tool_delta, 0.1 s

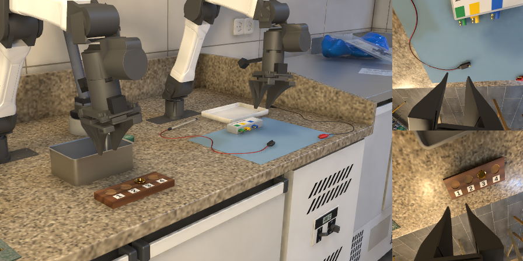R -170 314 889, 15 99 1, 78 -13 61, 29. L 187 321 1282, -3 98 -20, 92 10 38, 34. Camera 428, 1 30 95, 100 -2 0

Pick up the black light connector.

R491531507494496504500 L496507508505495520500
